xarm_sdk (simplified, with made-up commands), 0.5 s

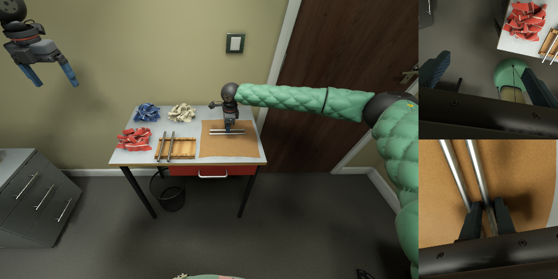R 791 -91 816, 0 0 -100, 100 1 0, 21. L 667 504 1138, 0 0 -100, 0 -100 0, 110. Base. Head 0 46. Camera 144 4 1417, 69 0 -72, 0 -100 0
right.set_servo_cartesian([791.5, -91.4, 815.5, -179.9, 0.1, 90.5])
right.set_gripper_position(164)
left.set_servo_cartesian([667.5, 504.4, 1137.7, 179.9, 0.1, 0.0])
left.set_gripper_position(850)
base.move(0.0, 0.0, 0.0)
head.move(0.0, 45.9)

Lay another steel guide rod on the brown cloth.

right.set_servo_cartesian([792.4, -91.7, 830.6, -179.9, 0.2, 90.5])
right.set_gripper_position(141)
left.set_servo_cartesian([667.6, 504.3, 1137.6, 180.0, 0.1, 0.0])
base.move(0.0, 0.2, 0.0)
